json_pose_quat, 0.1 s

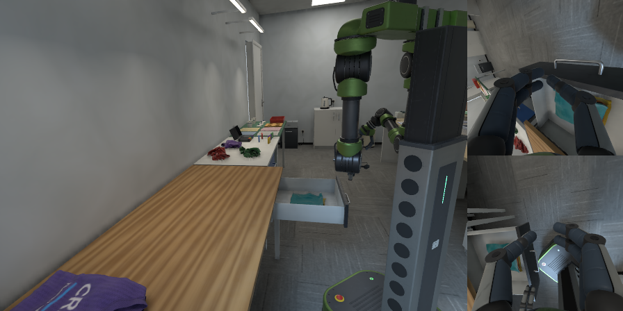R 456 -401 954, 23 -9 -97, -71 -70 -11, 26, tips 0 -22 146, 12 21 147, -12 21 146. L 342 -148 842, 41 -51 -76, -39 65 -65, 4, tips 0 11 146, 12 -10 147, -12 -10 146. Base. Camera -616 1114 1411, 86 -44 -27, -47 -88 -6
{"right": {"position": [0.456, -0.401, 0.954], "rotation": [0.006, -0.914, 0.387, -0.125], "gripper": 0.026, "thumb": [0.000, -0.022, 0.146], "index": [0.012, 0.021, 0.147], "middle": [-0.012, 0.021, 0.146]}, "left": {"position": [0.342, -0.148, 0.842], "rotation": [0.135, -0.266, 0.898, -0.322], "gripper": 0.004, "thumb": [0.000, 0.011, 0.146], "index": [0.012, -0.010, 0.147], "middle": [-0.012, -0.010, 0.146]}, "base": [0.000, 0.000, 0.000]}

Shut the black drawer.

{"right": {"position": [0.428, -0.428, 0.971], "rotation": [-0.009, -0.907, 0.396, -0.141]}, "left": {"position": [0.342, -0.155, 0.840], "rotation": [0.153, -0.352, 0.867, -0.318], "gripper": 0.003, "thumb": [0.000, 0.010, 0.145], "middle": [-0.012, -0.011, 0.146]}}
